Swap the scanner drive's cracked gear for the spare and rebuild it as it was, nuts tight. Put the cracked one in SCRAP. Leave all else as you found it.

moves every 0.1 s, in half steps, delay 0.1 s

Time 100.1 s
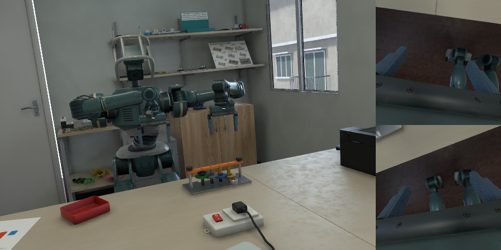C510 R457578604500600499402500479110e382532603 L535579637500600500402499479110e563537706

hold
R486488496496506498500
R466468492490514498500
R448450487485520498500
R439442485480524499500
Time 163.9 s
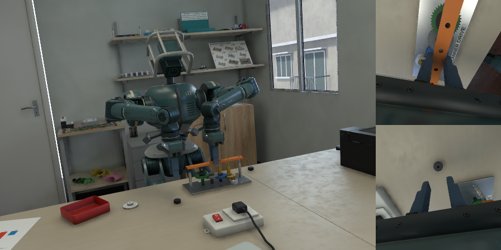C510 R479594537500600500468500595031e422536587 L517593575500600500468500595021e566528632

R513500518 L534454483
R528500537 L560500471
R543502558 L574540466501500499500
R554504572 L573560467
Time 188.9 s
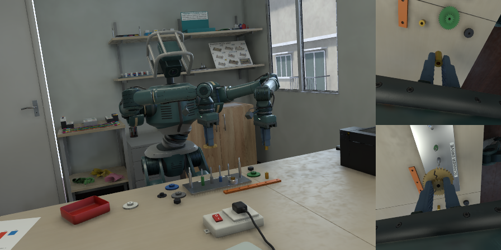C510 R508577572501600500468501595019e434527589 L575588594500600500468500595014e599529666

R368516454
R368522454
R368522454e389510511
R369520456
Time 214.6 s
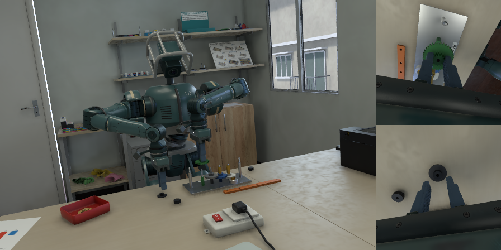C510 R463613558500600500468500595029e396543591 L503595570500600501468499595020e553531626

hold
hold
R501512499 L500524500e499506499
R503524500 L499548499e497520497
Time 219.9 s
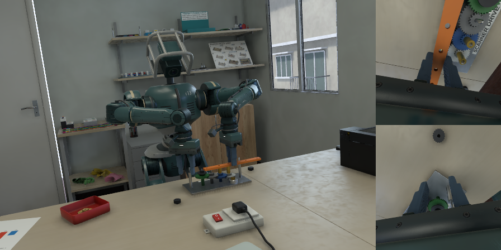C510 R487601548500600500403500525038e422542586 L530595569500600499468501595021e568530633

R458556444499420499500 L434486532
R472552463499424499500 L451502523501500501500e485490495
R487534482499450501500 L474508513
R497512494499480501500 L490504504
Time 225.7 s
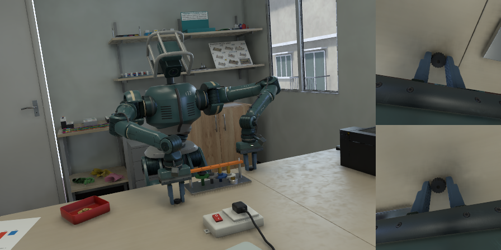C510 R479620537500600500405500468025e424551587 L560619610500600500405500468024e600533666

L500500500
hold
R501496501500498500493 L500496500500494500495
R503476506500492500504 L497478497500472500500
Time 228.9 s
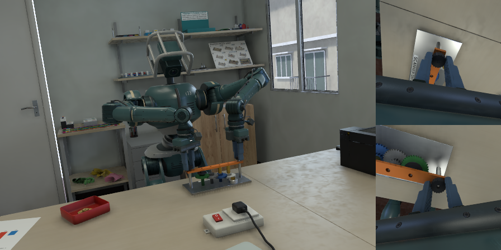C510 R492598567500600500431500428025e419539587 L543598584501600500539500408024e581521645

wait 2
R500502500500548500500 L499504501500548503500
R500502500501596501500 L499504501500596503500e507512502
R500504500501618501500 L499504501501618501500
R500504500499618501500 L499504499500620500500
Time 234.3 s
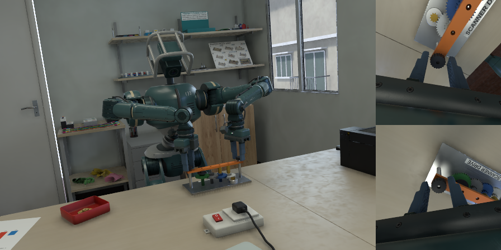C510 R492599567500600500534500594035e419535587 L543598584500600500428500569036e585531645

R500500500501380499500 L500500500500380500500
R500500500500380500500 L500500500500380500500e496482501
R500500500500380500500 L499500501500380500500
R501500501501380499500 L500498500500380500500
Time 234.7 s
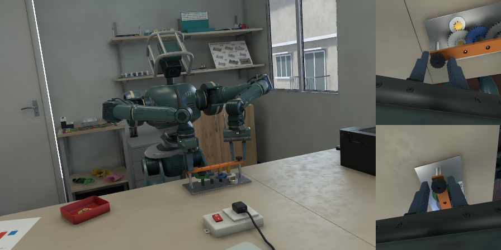C510 R492599567499600500451500587035e419537587 L543598584500600500401500490036e584528645

R500500500501380499500 L500500500500380500500e496490498
R499500499500380500500 L500502500500380500500
R500500500499380499500 L500500500500380500500e493484498
R500500500501380499500 L501500501500380500500
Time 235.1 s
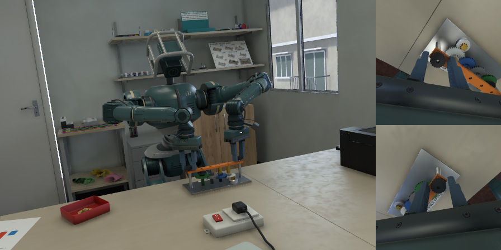C510 R492599567500600500402500520035e419538587 L543598584500600500443500418036e583526645

R500500500501380499500e500500500 L500498500500380500500e492480500
R500500500500380500500 L500500500500380500500
R501500501499384499485 L500500500500384500484
R500500500500420500500 L500500500500420500500
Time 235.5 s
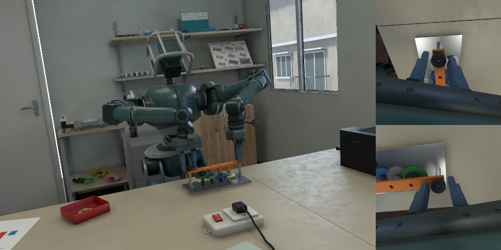C510 R492599567500600500426500433025e419539587 L543598584500600500532500405027e582522645

R500500500500464500500 L500500500500464500500
hold
R500500500500502500500 L499500501500504500500
R500500500500540500495 L499500501500540500493e499500499
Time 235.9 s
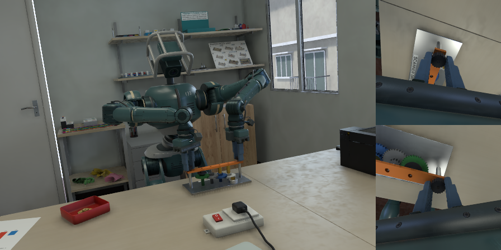C510 R492599567500600500431500428023e419539586 L543598584500600500539500408025e582522645

R500500500500586500500 L499500501500584500504
R501500499500612500500 L499500501500612500500
R501500499500618500500 L500500500500620500500e507518499
R500500500500620500500 L500500500500620500500
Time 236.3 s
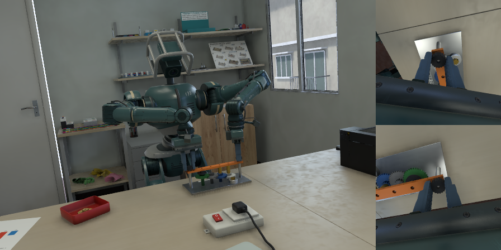C510 R492599567500600500401500490023e419539587 L543598584500600500470500405025e583525645

R500500500499622501500e503488500 L500500500500620500500e504514499
R500500500500620503500 L500500500500620500500
R500500500501618501500 L499500499500620500500e503510500
R500500500500620500500 L499500499500620500500
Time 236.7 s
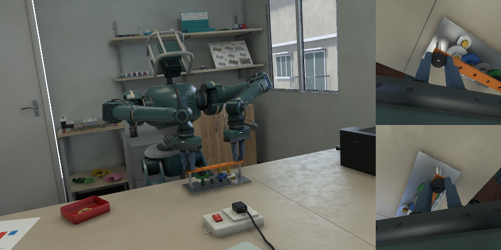C510 R492599567500600500428500569023e419537587 L543598584500600500408500461025e584528645

R500500500500620500500 L499500499500620500500
R501500499501620501500 L499500499500620500500e501510499
R501500499501620501500e504486502 L497500497500620500500
R501500499500620500500 L497500497500620500500
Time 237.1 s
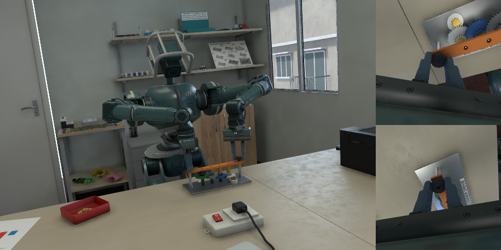C510 R492599567500600500505500600023e419536587 L543598584500600500410500544025e585530645

R501500499499620501500 L496500498500620500500
R501500499501620501500 L496500498501620501500e500510497
R501500499501620501500 L496500498500620503500
R501500499499618501500 L496500498500620503500
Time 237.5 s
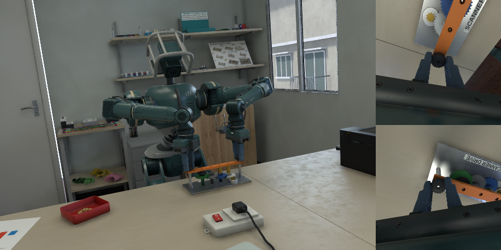C510 R492599567500600500579500561023e420534587 L544598584500600500475500597025e585532645

R501500499499620501500 L496500498501620501500e500504500
R501500499500620500500 L496500498500620500500
R501500499499620501500 L494500500500620500500
R501500499499620501500 L496500501501620501500e501510499
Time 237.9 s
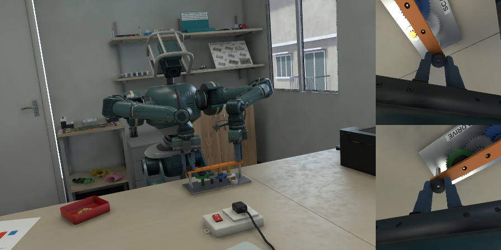C510 R492599567500600500598500480023e420533587 L544598584501600500557500582025e586534645

R501500499500620500500 L496500501501620501500
R501500499500620500500 L496500501501620501500e500504500
R501500499500616503500e508486503 L496500501501618501500
R501500499501580501500 L496500501501582501500
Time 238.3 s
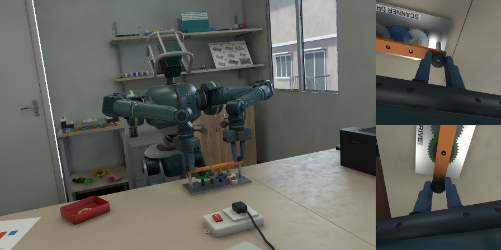C510 R492599567500600500549500413023e420531588 L543598584500600500599500511025e586535645

R501500499500536500500 L499500501501536501500
hold
hold
R501500499500500500512 L499500501500500500510
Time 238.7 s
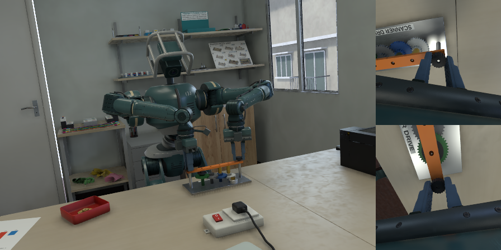C510 R492599567500600500534500406023e421530588 L543598584500600500600500495025e586536645

hold
hold
R500500500500498500500
R499500501500496500500 L500500500501496501500
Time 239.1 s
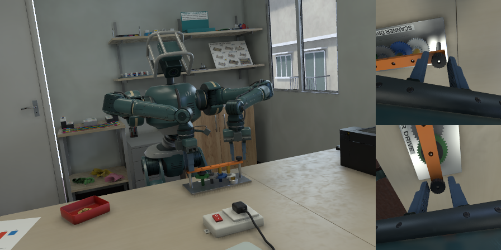C510 R492599567500600500535500406035e421530588 L543598584500600500600500494035e586535645

R499500501500460500500 L500500500501460501500
R500500500500416500500 L500500500500416500500
R500500500500388500500 L500500500500390500500e499494499
R500500500500380500500 L500500500500380500500
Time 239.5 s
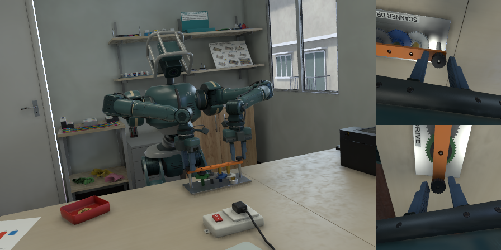C510 R492599567500600500575500434035e420531587 L543598584500600500590500543035e586535645

R500500500500380500500 L500500500500380500500e497488500
R500502500501380499500 L499502501500380500500
R500498500501380499500 L500500500501380499500e496488498
R500498500499380499500 L500498500501380499500
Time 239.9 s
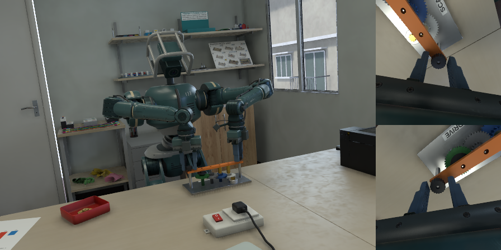C510 R492599567500600500599500514035e420534587 L543598584500600500526500597035e585533645

R500500500499380499500 L500500500500380500500
R500502500500380500500 L500500500500380500500e499490501
R500500500500380500500 L500500500500380500500
R500500500501382499500e500502500 L500498500500380500500e496486498
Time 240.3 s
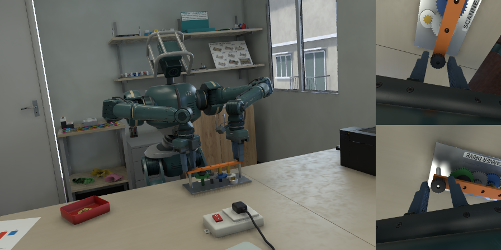C510 R492599567500600500554500584035e419536587 L543598584500600500444500583035e585531645

R500500500501380499500 L500500500500380500500
R500500500500380500500 L500500500500382500500e496490498
R500500500500380500500 L500502500500380500500
R500500500500380500500 L500500500500380500500e494484500
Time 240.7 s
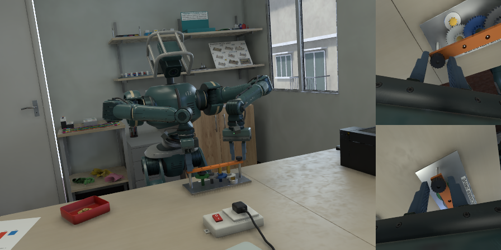C510 R492599567500600500461500592035e419537587 L543598584500600500400500500035e584529645

R500498500501380499500 L500500500500380500500
R500500500501380499500 L500498500500382500500
R499500499500382500500 L500500500500382500500e496490498
R500500500499380499500 L500500500500380500500
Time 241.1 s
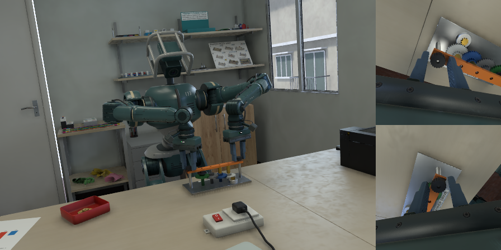C510 R492599567500600500409500540035e419538587 L543598584500600500426500432035e583527645

R500500500501380499500 L500500500500380500500e493484498
R500500500501380499500 L501502501500380500500
R500500500500380500500 L500500500500380500500e492480500
R500500500500384500484 L499500501500382500485
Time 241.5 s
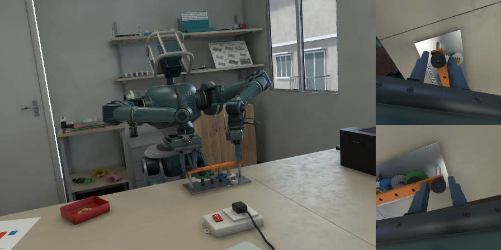C510 R492599567500600500410500457035e419539586 L543598584500600500503500400035e582524645

R500500500500418500500 L500500500500418500500
R500500500500464500500 L500500500500464500500
hold
R500500500500504500500 L501500501500504500500
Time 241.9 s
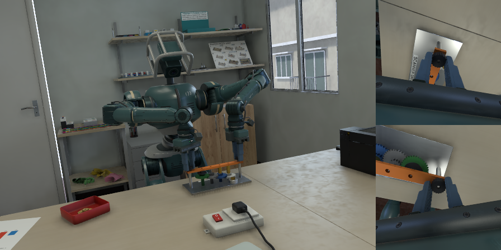C510 R492599567500600500431500427025e419540586 L543598584500600500540500408024e581522645

R500500500500540500493e503492500 L501500501500540500495
R500500500500584500504 L501500501500584500500e503506500
R500500500500612500500 L501500501500612500500
R500500500500618500500 L501500501500620500500
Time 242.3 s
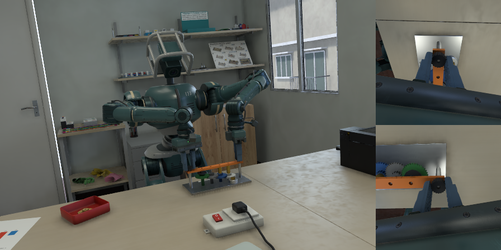C510 R492599567500600500405500469025e419539587 L543598584500600500491500400024e582524645

R500500500499620501500 L500500500500622500500e506514500
R501500501499620501500 L501500499500620500500
R501500501501620501500 L501500499500618500500
R501500501501620501500 L500500497500620500500e503516497
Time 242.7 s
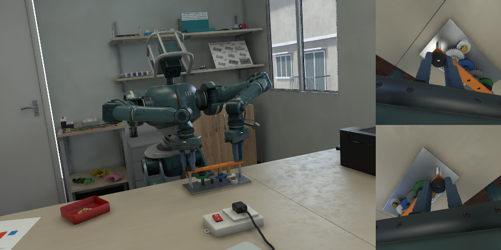C510 R492599567500600500415500552025e419538587 L543598584500600500418500442024e584527645

R501500501500620500500 L500500497500620500500
R503500500500620500500 L499500496500620500500e501510499
R503500500500620500500e501488501 L499500496500620500500
R503500500500620500500 L497500497499622501500
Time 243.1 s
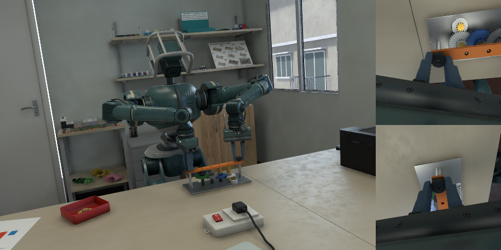C510 R492599567500600500484500599025e419536587 L543599584500600500403500524024e585530645

R503500500500620500500 L497500497499620501500e501510499
R503500500501618501500 L496500496500618503500
R501500499501620501500 L495500497500620503500
R503500497500620500500 L495500497500620503500e500510497
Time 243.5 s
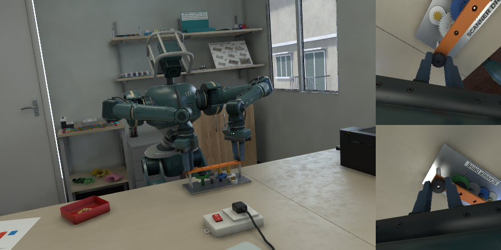C510 R492599567500600500564500577025e419535587 L544599584501600500454500589024e585532645

R503500497499622501500 L496500498500622503500
R503500497499620501500 L494500500500620503500
R501500499499620501500 L494500500501620501500e500506500
R500500497499620501500e507484502 L494500500501622501500
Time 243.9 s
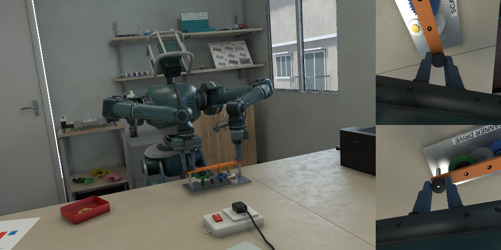C510 R492599568500600501600500490025e419534587 L544599584500600500548500588024e586534645

R500500497499620501500 L494500500501622501500
R500500497499620501500 L496500501501620501500
R500500497500620503500 L496500501501620501500e503504503
R500500497500616503500 L497500503501616501500
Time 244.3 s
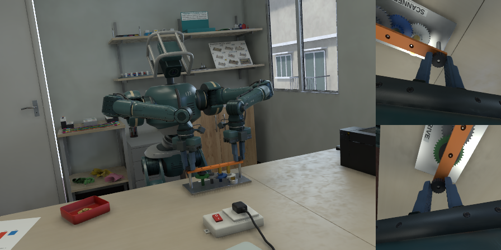C510 R492599567500600500566500425025e420531587 L543599583500600500595500531024e586535645

R499500499500582503500 L497500503501582501500
L497500503501536501500
R499500499500508500500
hold
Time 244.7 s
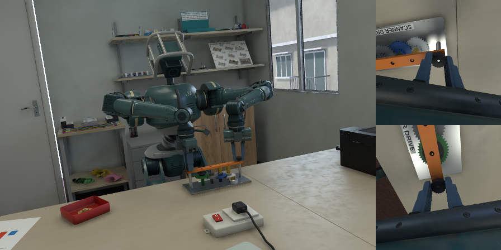C510 R492599567500600500535500406025e420530588 L543599583500600500600500494024e586536645

hold
R499500499500500500510 L497500503501500501512
hold
R500500500
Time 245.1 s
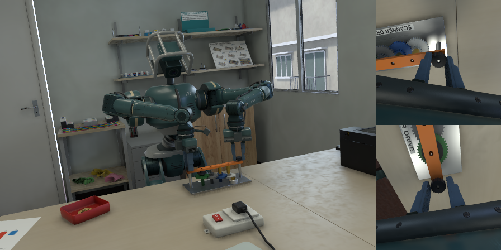C510 R492599567500600500534500406035e420530588 L543599584500600500600500494036e586536645

L500500500500498500500
R501500501500496500500 L500500500500496500500
R500500500500460500500 L500500500500460500500
R500500500500414500500 L500500500500416500500e499494499
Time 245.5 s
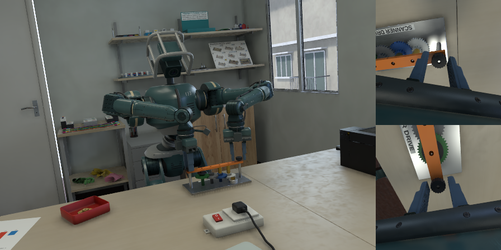C510 R492599567500600500544500410035e420531588 L543599584500600500600500505036e586536645

R500500500500388500500 L500500500500388500500
R500500500500382500500 L500500500500380500500e497486500
R500502500500380500500 L499500501500380500500
R500500500501380499500 L500498500500380500500
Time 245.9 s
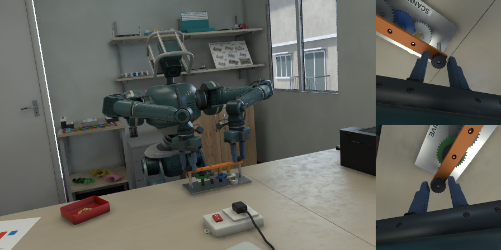C510 R492599567500600500596500472035e420533587 L543599584500600500564500577036e586534645

R500498500501380499500 L500498500500380500500e497490500
R500500500499380499500e497502500 L501500501500380500500
R500500500499380499500 L500500500500380500500
R500500500500380500500 L500500500500380500500
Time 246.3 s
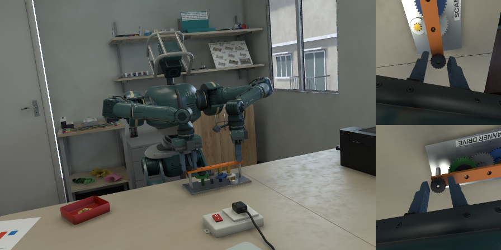C510 R492599567500600500584500555035e420534587 L543598584500600500483500599036e585532645

R500502500500380500500 L500502500501382501500
R500500500501380499500 L500500500501380501500e497490500
R500500500501382499500 L500500500500380500500
R500500500500380500500 L500498500501380499500e494482500
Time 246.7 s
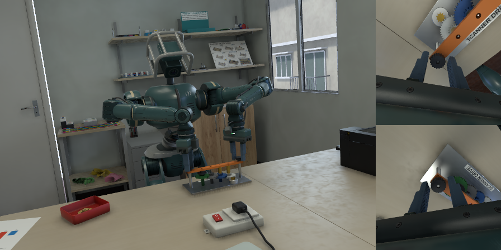C510 R492599567500600500514500599035e419536587 L543598584500600500414500552036e585531645

R500500500499380499500 L500500503501380499500
R500500500501380499500 L500500500500380500500
R500500500501380499500e500502500 L499500501500380500500e497488500
R500500500500380500500 L500500500500382500500
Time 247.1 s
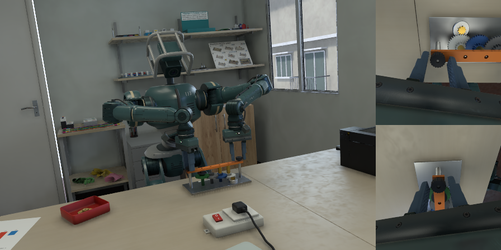C510 R492599567500600500434500575035e419538587 L543599584500600500405500469036e584528645

R500500500499380499500 L500498500500382500500e494484500
R500502500500380500500 L500500500500380500500
R500500500500382500500 L500500500500380500500
R500500500500380500500 L500500500500380500500e493484498
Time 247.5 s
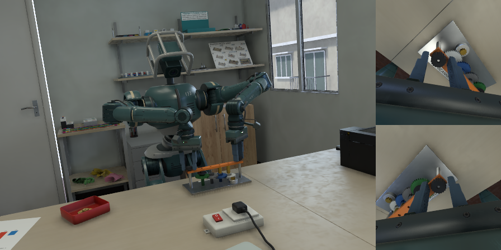C510 R492599567500600500401500488035e419539587 L543599584500600500472500404036e583526645

R500500500501380499500 L500500500500380500500
R500500500501384499485 L500498500500382500484
R500500500500420500500 L500502503501418499500e493488498
R500500500500464500500 L500500500500466500500
